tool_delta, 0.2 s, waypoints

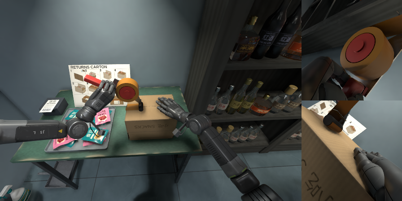R 87 570 470, -27 88 38, -50 -47 72, 27, tips 50 105 74, 27 142 99, 4 153 100, -18 145 97, -40 123 85. L -194 377 486, -3 1 100, -84 55 -3, 13, tips 22 -35 122, 16 -65 126, 4 -60 125, -12 -54 120, -27 -56 108. Base. Head 2 43. Camera 1466, 0 69 72, 100 0 0

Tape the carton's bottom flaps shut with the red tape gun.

R501496505502500500499t501500500i500499498m500498503r500499501 L513478501500500502487t490465481i504528489m501511495r500503499l500499500 B500500500 E501500
